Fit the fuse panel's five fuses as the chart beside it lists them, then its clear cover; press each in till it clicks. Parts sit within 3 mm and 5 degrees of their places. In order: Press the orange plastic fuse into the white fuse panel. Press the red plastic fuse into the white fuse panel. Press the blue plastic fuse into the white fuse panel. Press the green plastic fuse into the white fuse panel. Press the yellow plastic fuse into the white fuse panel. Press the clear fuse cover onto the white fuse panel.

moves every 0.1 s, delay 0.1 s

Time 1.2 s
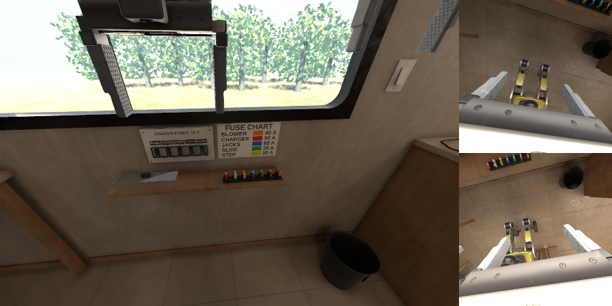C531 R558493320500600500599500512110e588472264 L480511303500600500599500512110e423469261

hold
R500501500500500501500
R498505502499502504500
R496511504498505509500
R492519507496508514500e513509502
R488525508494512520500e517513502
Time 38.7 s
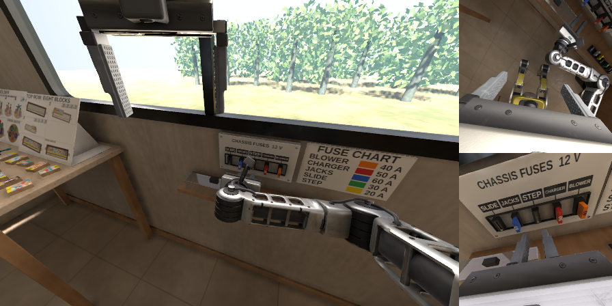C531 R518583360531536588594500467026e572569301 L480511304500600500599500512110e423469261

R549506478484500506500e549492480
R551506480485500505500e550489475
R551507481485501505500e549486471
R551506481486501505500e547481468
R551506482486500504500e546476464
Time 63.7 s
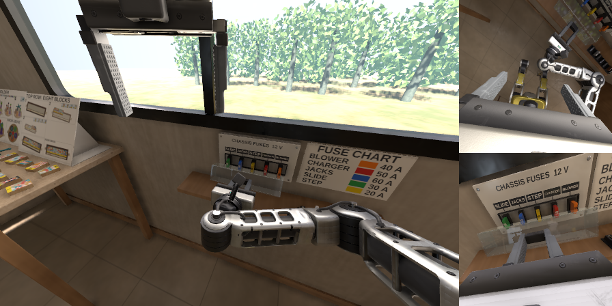C531 R512580351535516592594500465035e564571302 L480511304500600500599500512110e423469261

R507495502516500494500e506514489
R505496504514500495500e505511491
R505497510508500497500e504509493
R506499517e505507494
R506500517e504505495
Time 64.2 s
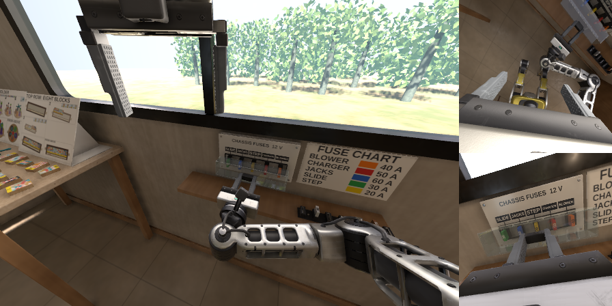C531 R515578354535492593594500465035e567577297 L480511304500600500599500512110e423469261

R505500512e503503496
R503500506
hold
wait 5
R500499503501500499500
R501499506
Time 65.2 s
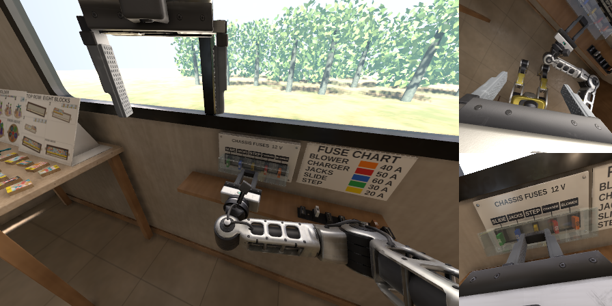C531 R517579359535492593594500465035e568579295 L480511304500600500599500512110e423469261

R502500506
R502500504
R502501502
R502502501
R502503501502500499500
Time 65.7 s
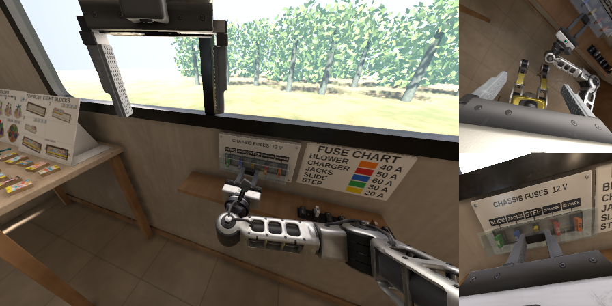C531 R518579361535491593594499465035e569578295 L480511304500600500599500512110e423469261

R502503501505499499500
R502502502506499498500
R502502504505499498500
R502501506
R502500507
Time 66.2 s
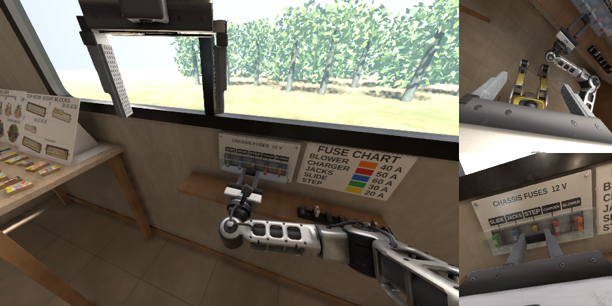C531 R519580362533483593594499466035e570579295 L480511304500600500599500512110e423469261

R503499509
R504499510
R504500510
hold
hold
R502500505
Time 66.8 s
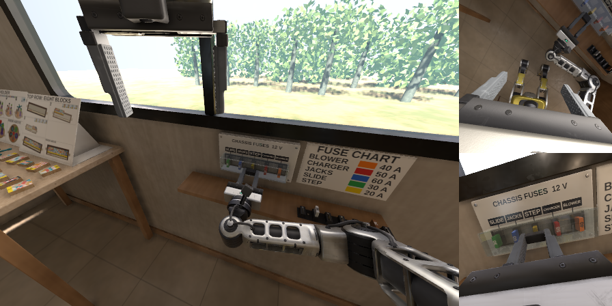C530 R519580363533483593594499466035e570579295 L480511304500600500599500512110e423469261

R501500501500500500523
R500500500
hold
hold
R499500499
R497500491
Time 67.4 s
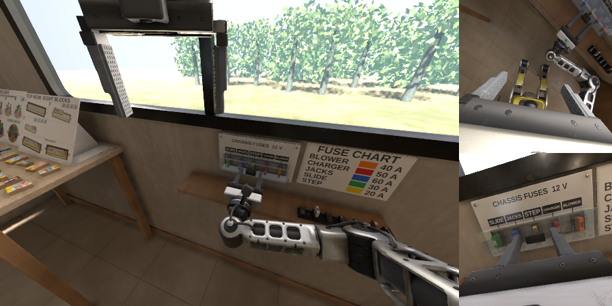C531 R519580363533483593594499466058e570579295 L480511304500600500599500512110e423469261

R494500481
R490500472e495516486
R488500466e492524479
R490500469e492522479
R492500478e493516483
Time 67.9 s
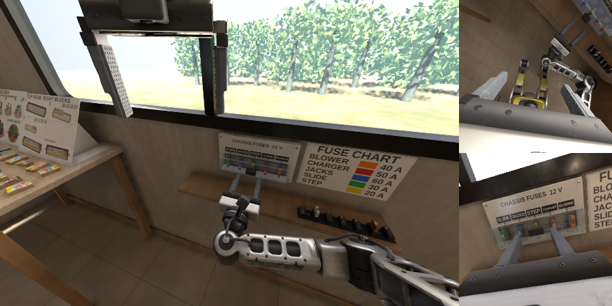C531 R515580351533483593594499466058e568585289 L480511304500600500599500512110e423469261

R496500488e496509491
Re499503497
hold
hold
hold
